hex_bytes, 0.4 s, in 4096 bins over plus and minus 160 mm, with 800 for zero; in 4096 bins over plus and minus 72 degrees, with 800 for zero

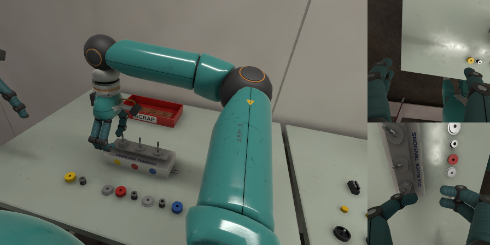R -162 372 457, -1 100 0, -27 0 -96, 35, tips 0 -27 129, 12 26 131, -12 25 131. L -456 302 478, 0 100 0, 99 0 -15, 126, tips 0 75 145, 12 -74 147, -12 -74 147. Base. Camera 482, 4 55 84, 100 -6 0

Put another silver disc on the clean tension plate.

87AB169CD800800800B85800800800800800800800800800800800800800800800000800800800800800800800800800800800800
